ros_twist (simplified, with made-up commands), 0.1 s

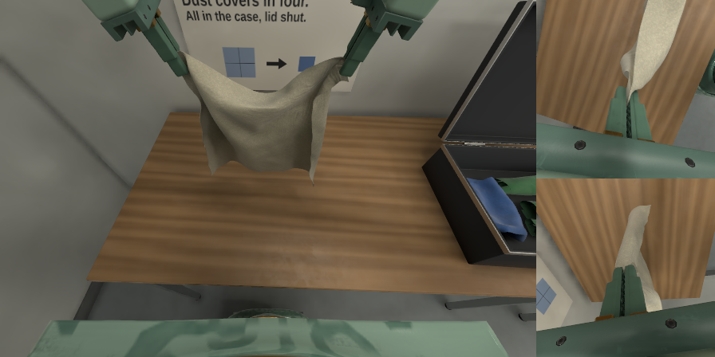R 477 -126 390, 15 20 -97, -99 2 -15, 2. L 482 143 388, 14 -25 -96, -99 -6 -13, 2. Base. Head 0 54. Camera 146 0 546, 58 0 -81, 0 -100 0

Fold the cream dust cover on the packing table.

right_twist: {linear: {x: 0.000, y: 0.000, z: 0.000}, angular: {x: 0.00, y: 0.00, z: 0.00}}
right_gripper: {position: 0.000}
left_twist: {linear: {x: 0.000, y: 0.000, z: 0.000}, angular: {x: 0.00, y: 0.00, z: 0.00}}
left_gripper: {position: 0.000}
cmd_vel: {linear: {x: 0.000, y: 0.000}, angular: {z: 0.00}}
head: {pan: 0.00, tilt: 0.00}
